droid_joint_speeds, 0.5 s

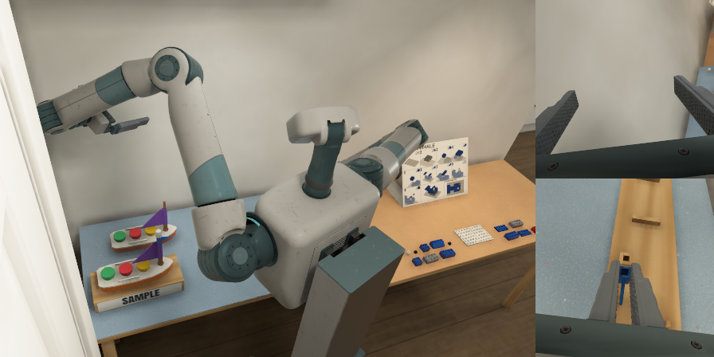R joints 72 78 -125 97 -15 31 -123, 435 -415 83, 25 70 -67, 94 -34 0, 14. L joints 135 -13 136 98 101 110 -156, 667 159 640, 31 -91 -27, -90 -18 -41, 128. Torso joints 864. Camera -400 642 1317, 54 -56 -63, -65 -75 11

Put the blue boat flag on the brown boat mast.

[0.34, -0.30, -0.18, 0.31, -0.32, -0.42, 0.66, 0.95, 0.00, 0.00, 0.00, 0.01, 0.00, 0.00, 0.00, 0.00, 0.000]
